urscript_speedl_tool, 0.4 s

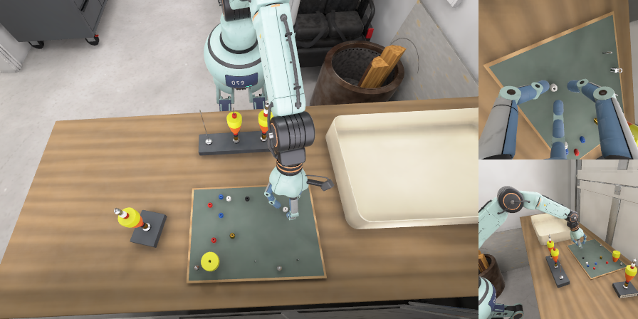R 108 640 186, 7 94 -34, -77 -17 -62, 34, tips 0 -25 146, 22 13 147, -22 13 147. Base. Camera 689, -3 89 46, 100 4 0

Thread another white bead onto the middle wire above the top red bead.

speedl(in_tool([-0.003, 0.000, 0.037, 0.00, 0.00, 0.00]), a=5)
rq_move(224)
set_thumb([0.000, 0.026, -0.001])
set_index([-0.023, -0.013, 0.000])
set_middle([0.012, -0.007, -0.001])
set_base([0.000, 0.000, 0.000])
